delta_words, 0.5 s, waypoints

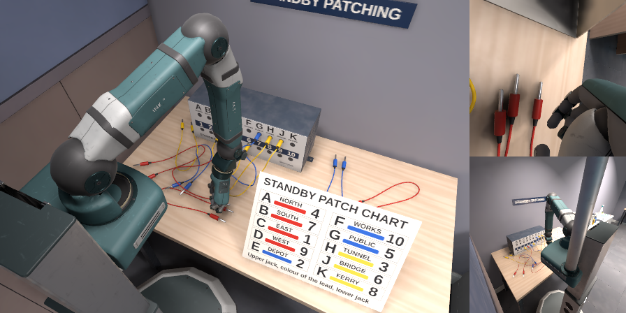R -122 897 583, -52 80 29, 17 43 -88, 14, tips 17 27 106, 17 67 108, 6 44 74. Base. Camera 963, -3 76 65, 100 5 0

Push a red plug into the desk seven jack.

R left 18 down 22 near 21 tipnear 22 cw 31 tipright 8 open 1t500499500i500500499m500500501
